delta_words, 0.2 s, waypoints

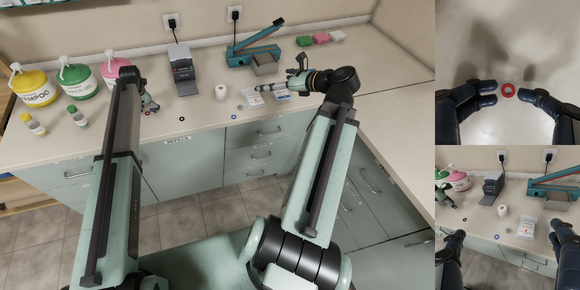R 201 498 610, -50 54 67, 82 5 57, 126, tips 0 -75 146, 12 74 147, -12 74 147. L -323 731 691, -6 97 22, 98 9 -15, 26, tips 0 22 129, 12 -21 130, -12 -21 130. Camera 746, 0 83 56, 100 0 0

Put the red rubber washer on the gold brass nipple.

R right 0 L down 12 away 2 open 1t500500500i500500500m500500500
